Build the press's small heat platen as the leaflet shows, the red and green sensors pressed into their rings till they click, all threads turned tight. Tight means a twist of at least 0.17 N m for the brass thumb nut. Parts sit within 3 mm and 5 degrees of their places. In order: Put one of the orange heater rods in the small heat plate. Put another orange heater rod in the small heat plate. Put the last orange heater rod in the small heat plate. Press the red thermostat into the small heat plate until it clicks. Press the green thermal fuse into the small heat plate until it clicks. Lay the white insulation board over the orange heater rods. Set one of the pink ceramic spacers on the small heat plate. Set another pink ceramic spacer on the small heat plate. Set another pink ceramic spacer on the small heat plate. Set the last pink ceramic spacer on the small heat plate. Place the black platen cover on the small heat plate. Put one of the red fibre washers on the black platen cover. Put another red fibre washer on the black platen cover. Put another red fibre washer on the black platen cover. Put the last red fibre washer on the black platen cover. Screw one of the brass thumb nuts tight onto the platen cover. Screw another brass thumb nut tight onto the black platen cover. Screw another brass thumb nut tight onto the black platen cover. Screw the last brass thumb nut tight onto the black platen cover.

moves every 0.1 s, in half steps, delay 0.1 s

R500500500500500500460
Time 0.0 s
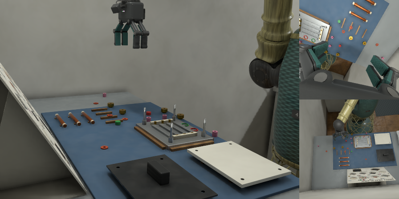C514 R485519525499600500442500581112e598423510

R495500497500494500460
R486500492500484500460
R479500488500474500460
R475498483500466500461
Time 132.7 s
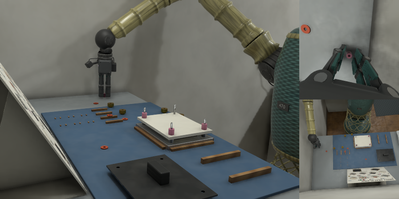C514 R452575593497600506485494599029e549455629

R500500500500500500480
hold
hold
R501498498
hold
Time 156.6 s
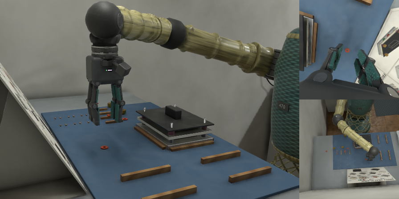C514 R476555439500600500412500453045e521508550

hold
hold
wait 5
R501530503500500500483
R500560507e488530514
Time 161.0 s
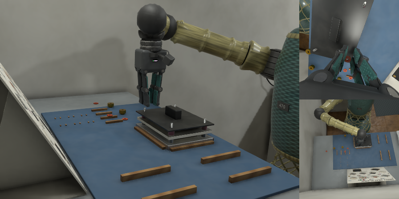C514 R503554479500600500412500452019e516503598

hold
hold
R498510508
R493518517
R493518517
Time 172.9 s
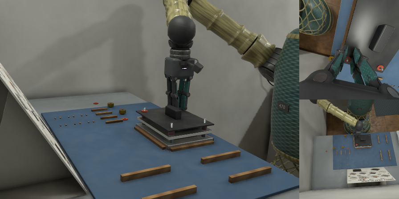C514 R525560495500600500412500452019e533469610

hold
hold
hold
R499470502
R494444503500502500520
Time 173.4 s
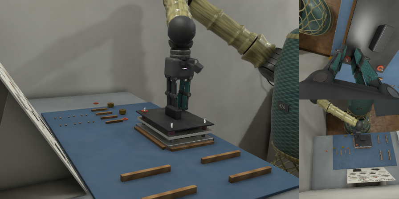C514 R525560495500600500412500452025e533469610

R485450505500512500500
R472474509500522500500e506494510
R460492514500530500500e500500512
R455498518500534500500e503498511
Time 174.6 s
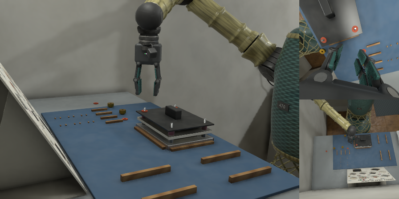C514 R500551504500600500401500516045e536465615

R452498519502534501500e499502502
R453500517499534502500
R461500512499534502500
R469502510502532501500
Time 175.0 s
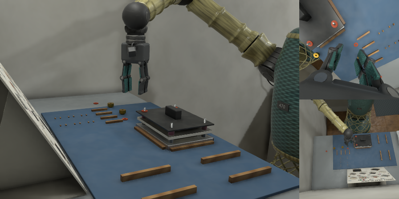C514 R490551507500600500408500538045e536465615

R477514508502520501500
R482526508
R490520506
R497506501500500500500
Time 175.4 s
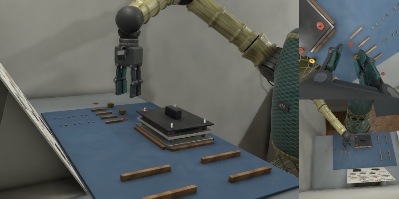C514 R484555510500600500415500552045e536465613

hold
hold
hold
hold
hold
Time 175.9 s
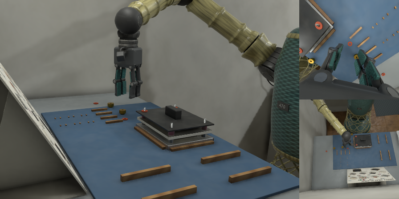C514 R484555510500600500415500552045e536465613

R500530500500500500482e489518503
R500560500e481528501
R500574500e481528496
R502564501
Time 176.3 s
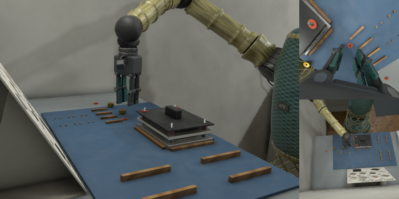C514 R484564510500600500415500552027e533469613

R503550499
R500536500
R500526500
R502516501
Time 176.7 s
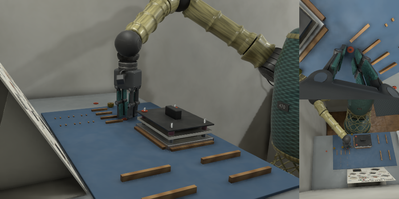C514 R484573510500600500415500552027e531472611

R502508501
R500504500
R500504500500500500500
hold
hold
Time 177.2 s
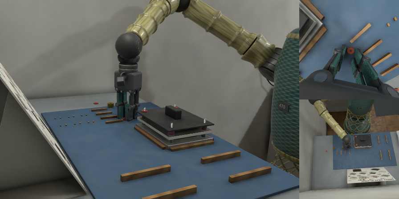C514 R484575510500600500415500552027e531473611

R500504500500500500490
hold
R500504500501500498491
hold
R500504500500500500500
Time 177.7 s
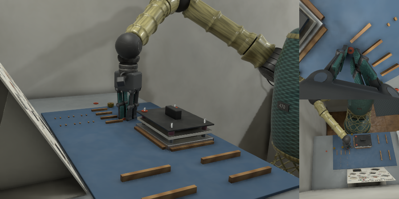C514 R484575510500600500415500552019e530473611

R500504500500500500496
hold
hold
R500474500e503496506
R501444498e512484511
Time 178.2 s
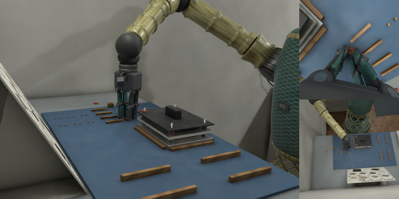C514 R484575510500600500415500552019e531473611

R508416493e521470507
R521406484e525462500
R537414468e526458487
R550430457500498500500e522462478
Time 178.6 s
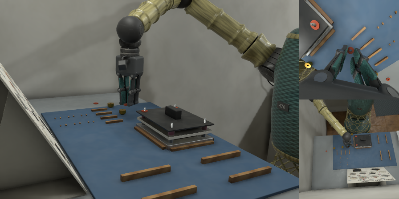C514 R486559508500600500415500552019e534467613

R548456461500486500500e513478482
R537480471500472500500e502496488
R530494476501466498500e496504491
R532494472501466498500e493506489
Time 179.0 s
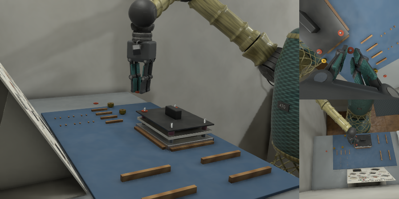C514 R496549500499600500410500543019e538462609

R541496464500464500500
R552500458498464499500
R559502453498466499500
R563500446500466500500e498498464
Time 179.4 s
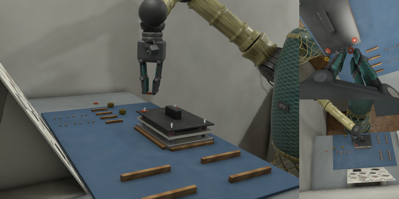C514 R505548493500600500401500517019e537462606

R566498445500466500500e495502460
R566500445500466500500e496502459
R565500447498466499500e496502459
R566500445498464499500e498502455
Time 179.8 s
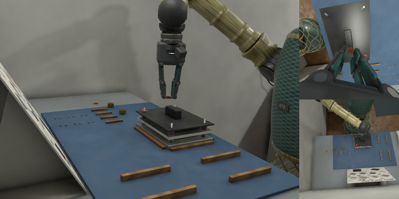C514 R519548481499600500400499491019e536462597

R566498445500464500500e497502452
R565500447500466500500
R556500454498468499500
R545502461499470497500
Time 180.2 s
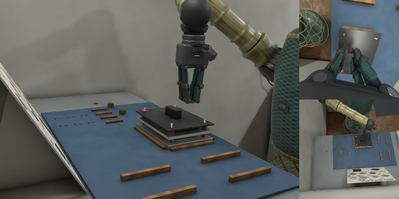C514 R532548471499600500405499468019e536462586

R531514474501482498500
R519526483500494500500
R509520492e493510492
R503506499
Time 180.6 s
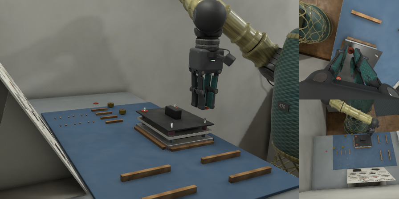C514 R541551463500600500412500452019e536463580

hold
hold
hold
hold
hold
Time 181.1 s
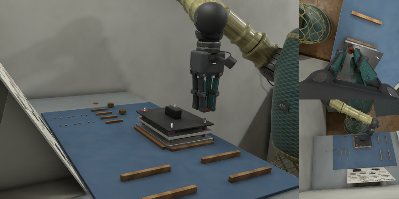C514 R541552463500600500412500452019e535464580

R500512507
R498524515
R498524515
R499516506
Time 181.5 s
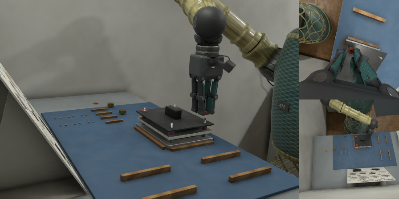C514 R541555465500600500412500452019e535464581

R499512502
R499512502
R501508503
hold
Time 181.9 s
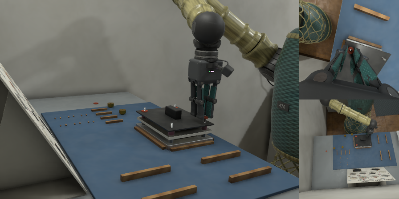C514 R541558466500600500412500452019e534465581

hold
R500502500
R500504500
hold
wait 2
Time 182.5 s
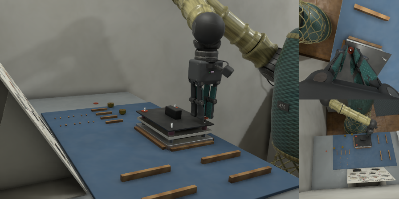C514 R541558466500600500412500452019e534465581

hold
R500506500
R501512498
R501510498e495508497
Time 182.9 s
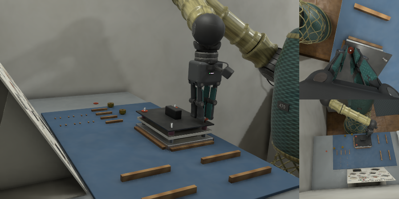C514 R541559466500600500412500452019e534466581

hold
hold
R500500500500500500510
R500500500500500500506
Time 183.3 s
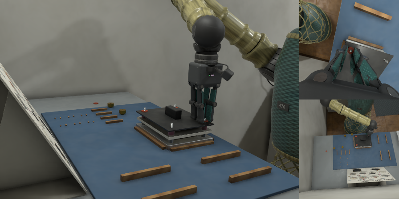C514 R541560466500600500412500452019e533467580

hold
hold
hold
hold
Re512486495
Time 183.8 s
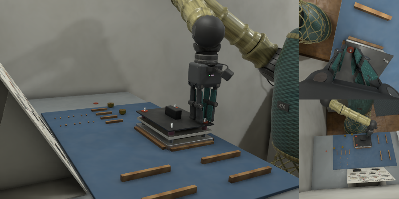C514 R541560466500600500412500452025e533467580

R501500498e531458486
Re547440478
R503498499e555436476
Re556440474
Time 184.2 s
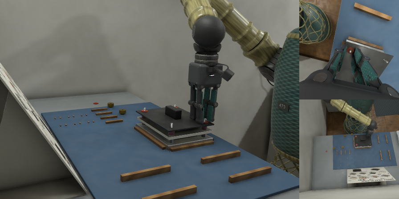C514 R541560466500600500412500452025e539459578

Re557444473
Re559446469
Re557452468
R500500500e558454467
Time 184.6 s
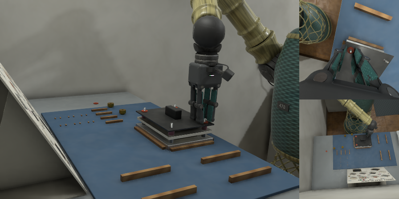C514 R541560466500600500412500452025e551447572

Re560458463
Re560462463
Re554470466
hold
